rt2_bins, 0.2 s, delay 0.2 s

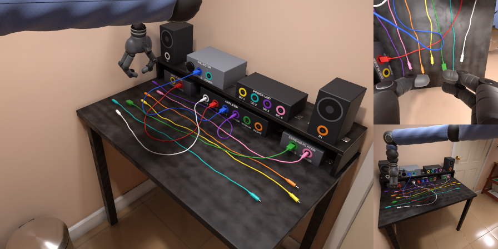R 796 -598 154, 8 7 -99, -44 90 3, 26, tips 0 -25 159, 15 23 160, -15 24 160. Base. Camera -411 -650 775, 80 -10 -60, -12 -99 1

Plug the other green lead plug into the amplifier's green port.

0 130 144 100 126 128 148 211 128 128 128 128 128 128 128 128 128 128 128 128
